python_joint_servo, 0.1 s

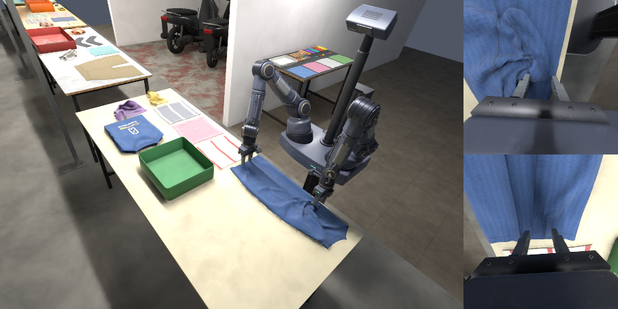R joints 7 42 -5 118 -46 23 -57, 387 -246 53, 0 0 -100, 100 0 0, 44. L joints -19 44 -25 138 -69 3 -21, 290 199 55, 0 0 -100, -100 0 0, 44. Torso joints 585. Base. Camera 1233 513 1045, -53 -55 -64, -76 64 8
right.servo_j([0.124, 0.729, -0.079, 2.064, -0.811, 0.403, -0.990])
right.gripper.move(0.044)
left.servo_j([-0.328, 0.769, -0.443, 2.404, -1.208, 0.050, -0.368])
left.gripper.move(0.044)
torso.move(0.585)
base.move(0.000, 0.000, 0.000)

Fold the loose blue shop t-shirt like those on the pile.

right.servo_j([0.120, 0.748, -0.091, 2.060, -0.821, 0.385, -0.980])
left.servo_j([-0.365, 0.812, -0.496, 2.397, -1.211, -0.002, -0.356])
